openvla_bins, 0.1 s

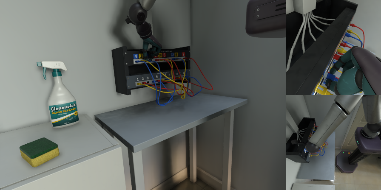R 30 -187 790, -14 84 52, 78 -23 58, 5, tips 15 33 124, 16 61 125, 7 45 62, -10 43 56, -22 42 51. Base. Camera 1031, -8 -98 -20

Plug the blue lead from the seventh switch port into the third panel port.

128 129 127 133 131 134 10 128 128 128 128 128 128 128 128 128 128 128 128 128 128 128 128 128 128
